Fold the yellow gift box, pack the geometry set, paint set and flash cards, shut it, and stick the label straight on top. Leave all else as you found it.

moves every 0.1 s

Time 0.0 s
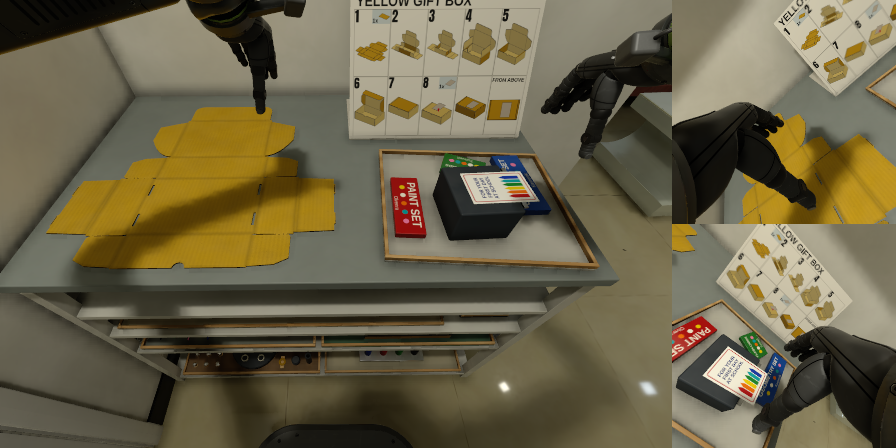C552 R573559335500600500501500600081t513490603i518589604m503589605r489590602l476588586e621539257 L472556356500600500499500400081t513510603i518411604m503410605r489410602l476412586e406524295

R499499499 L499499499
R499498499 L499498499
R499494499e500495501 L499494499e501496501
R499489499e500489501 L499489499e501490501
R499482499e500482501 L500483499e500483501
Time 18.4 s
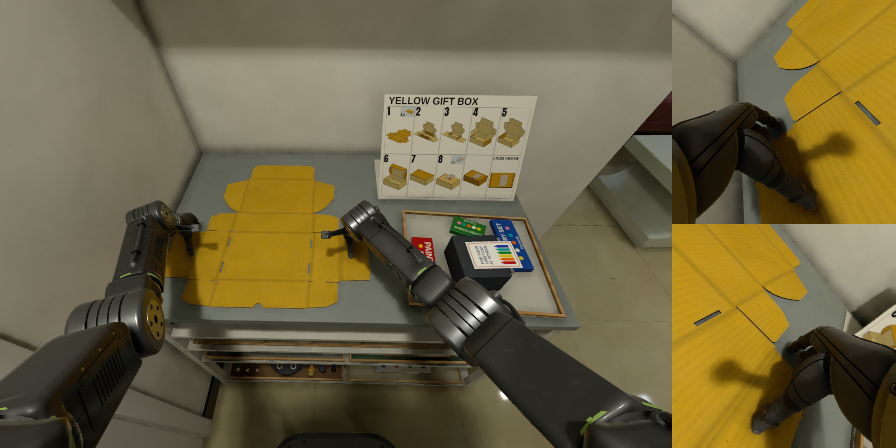C552 R506672371500600491493509599061t513489603i513589604m505537562r492534556l483532551e545606288 L400672373501600492511492401061t513511603i513411603m505463562r492466555l482467550e423606285

R501501487 L501500488
R503501478500501500500 L504501481
R506501471 L506500477500501500500
R508501467500502500500i501497501 L508500474500502500500i500503501
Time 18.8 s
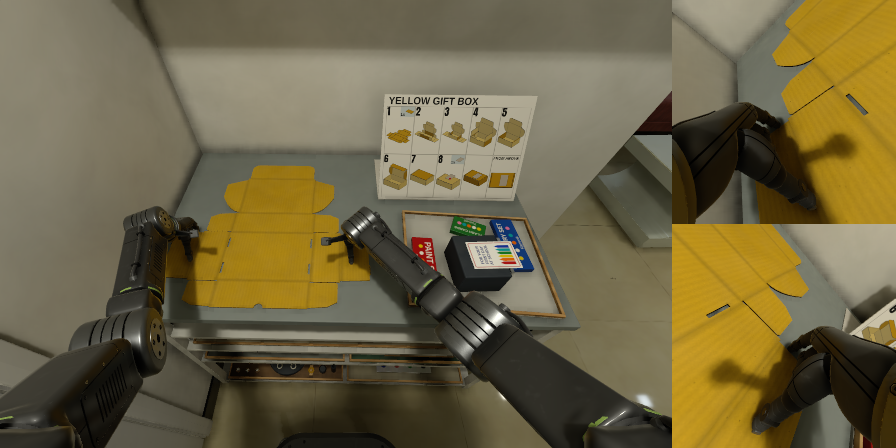C552 R507672365501600492494508599061t513489603i513590603m505537562r492534556l483532551e549611283 L400672368501600492511492401062t513511603i513409603m505463562r492466555l482467550e424611279

R509500465499502500500 L509500474
R509500465499503500500i501496501 L510500474499503500500i501504501
R509500465499503500500i500496501 L510500475i501505501
R509501466i500496501 L509500474499503500500i501506502
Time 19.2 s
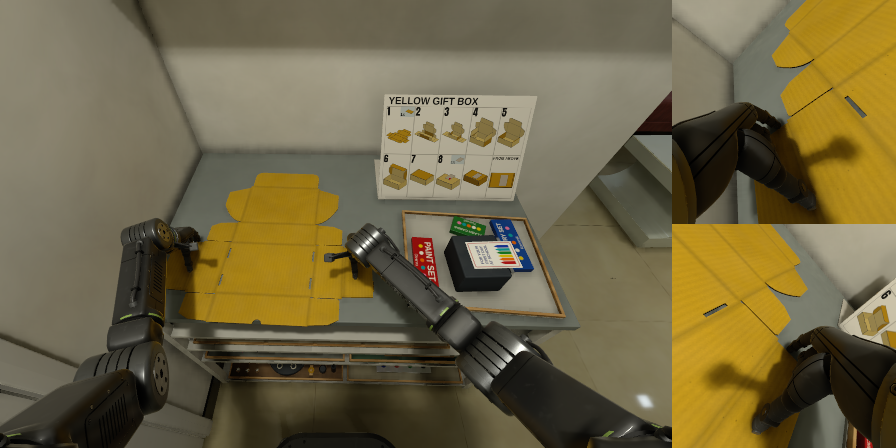C552 R509672354500600492497508600061t513489603i513589603m505537562r492534556l483532551e556617274 L403672360500600492508492401061t513511603i513411603m505463562r492466555l482467550e425618270

R508501467499502500500i500495502 L509500476i500506502
R506501476i500493502 L506501482i500507502
R503501486499501500500i500491502 L504501490i500508502
Ri500491502 Li501508502
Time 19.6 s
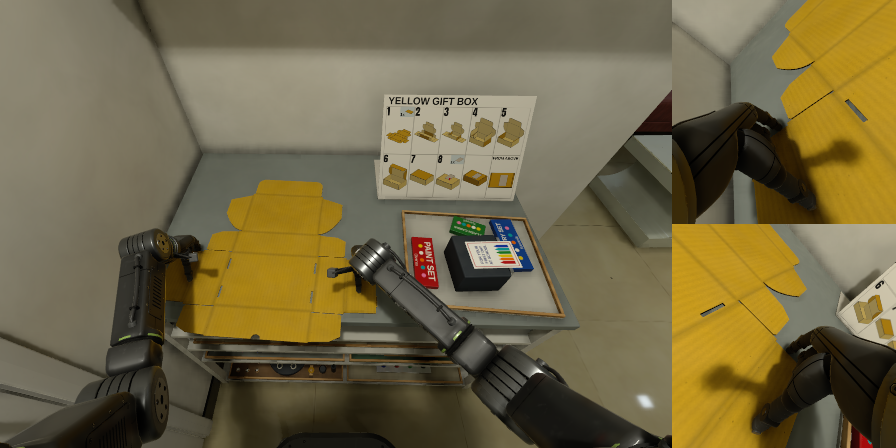C552 R511672346500600492499508600060t513489603i513587604m505537562r492534556l483532551e560620268 L405672355500600492507492401059t513511603i513414604m505463562r492466555l482467550e425621264

Ri500492502 Li501508502
Ri500492502 Li501508502
Ri500491502 L501502498499501500500i501508502
Ri500490502 Li501509502
hold
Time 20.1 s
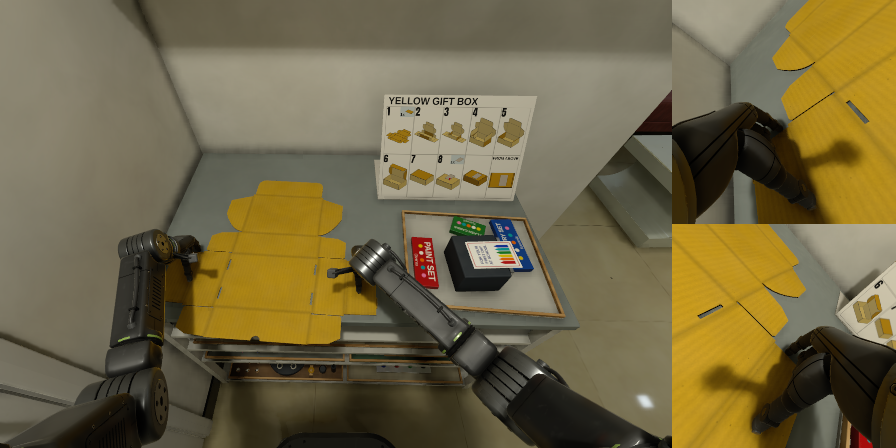C552 R511672346500600492499508600058t513489603i513584605m505537562r492534556l483532551e561620268 L405672354500600492506492400058t513511603i513417605m505463562r492466555l482467550e425621263

Ri500491502
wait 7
Ri500493501
Li501507501
hold
hold
hold
B499500500
Ri501492502 B498500500
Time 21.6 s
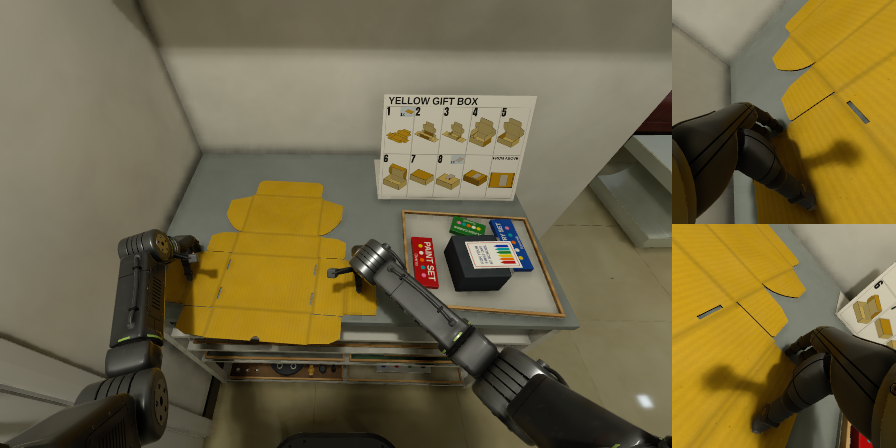C552 R511672346500600492499508600058t513489603i513583605m505537562r492534556l483532551e561620268 L405672354500600493506493400058t513511603i513417605m505463562r492466555l482467550e425621263

B496500500
R501502498 Li501508502 B495500500
B493500500
Ri500492501 B492500500
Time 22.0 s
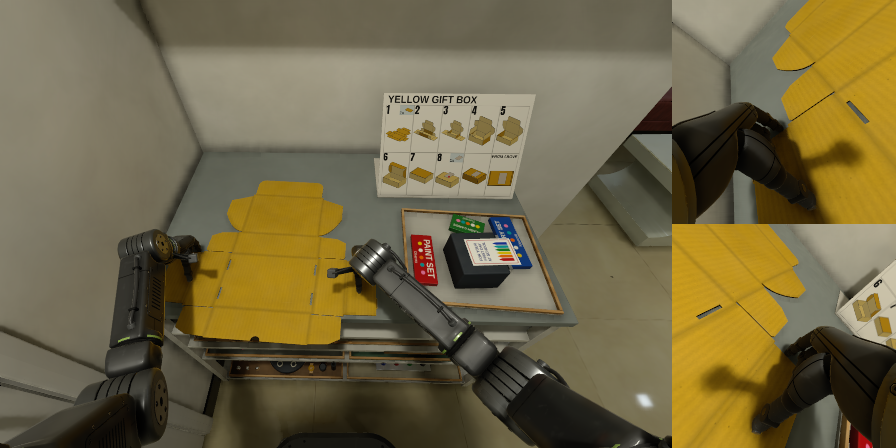C552 R511672346500600492499508600058t513489603i513583606m505537562r492534556l483532551e561620268 L405672354500600493506493400058t513511603i513417605m505463562r492466555l482467550e425621263

Ri500493501 B490500500
Ri500494501 B490501500
B489501500
B489500500
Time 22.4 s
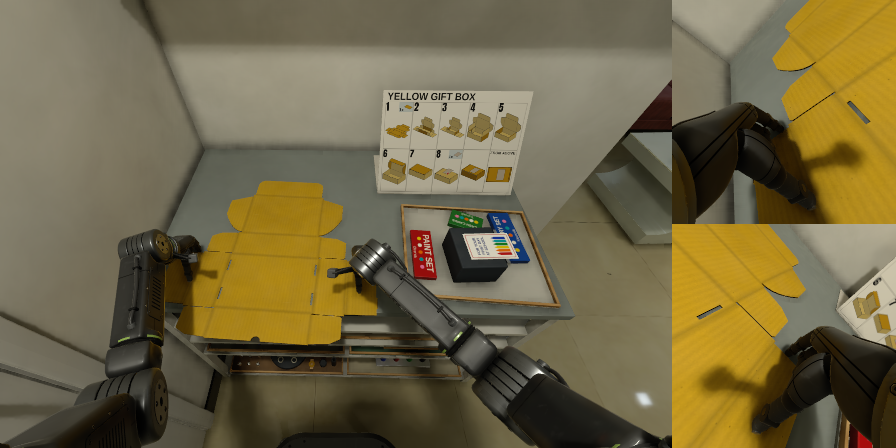C552 R511672346500600492499508600058t513489603i512583605m505537562r492534556l483532551e561620269 L405672354500600493506493400058t513511603i514417606m505463562r492466555l482467550e425621264

Ri501494501 Li500506501 B489500500
L501502498 B490500500
B490500500
B491500500
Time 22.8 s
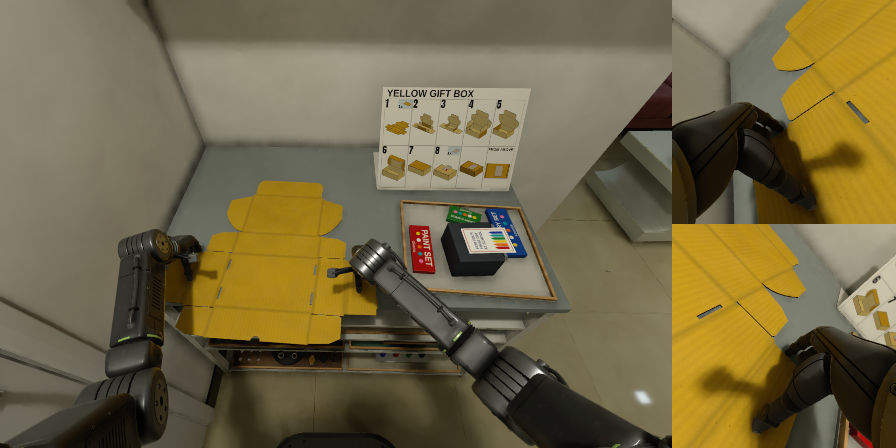C552 R511672346500600492499508600058t513489603i513583605m505537562r492534556l483532551e560620269 L405672354500600492506492400058t513511603i513417605m505463562r492466555l482467550e425621264

Ri501493502 Li500506501 B491500500
B492500500
Ri501492502 B494500500
B496501500
